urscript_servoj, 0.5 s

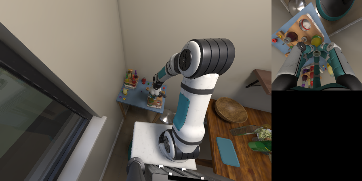R joints -10 25 127 1 28 -75, 462 75 192, 0 1 -100, 10 99 1, 19, tips 0 -17 145, 16 -5 145, 11 14 145, -11 15 145, -17 -6 145. Torso joints 862. Base. Camera 12 195 945, 55 6 -83, 10 -99 0
servoj([-0.1743, 0.4309, 2.2237, 0.0256, 0.4818, -1.3158])
rq_move(224)
set_thumb([0.000, -0.017, 0.145])
set_index([0.016, -0.005, 0.145])
set_middle([0.011, 0.014, 0.145])
set_ring([-0.011, 0.015, 0.145])
set_little([-0.017, -0.006, 0.145])
set_torso([0.862])
set_base([0.000, 0.000, 0.0000])

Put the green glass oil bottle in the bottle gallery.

servoj([-0.1741, 0.5504, 2.2037, 0.0318, 0.3811, -1.3230])
rq_move(248)
set_thumb([0.000, -0.005, 0.138])
set_index([0.000, 0.000, 0.134])
set_middle([0.002, -0.001, 0.136])
set_ring([-0.002, 0.000, 0.135])
set_little([0.000, 0.000, 0.135])
set_base([0.000, 0.000, 0.0001])
